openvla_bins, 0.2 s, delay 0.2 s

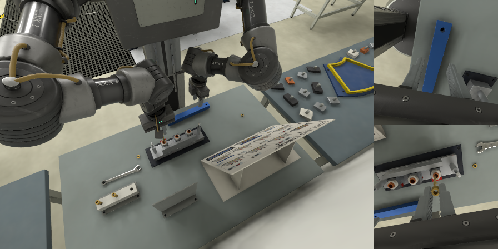R -99 31 650, 1 53 85, -90 37 -22, 13. L 56 -119 850, 1 53 85, 47 75 -48, 42. Base. Camera 741, -1 -53 -85

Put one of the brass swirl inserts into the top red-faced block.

128 130 131 128 128 128 0 128 128 128 128 128 128 97 128 128 128
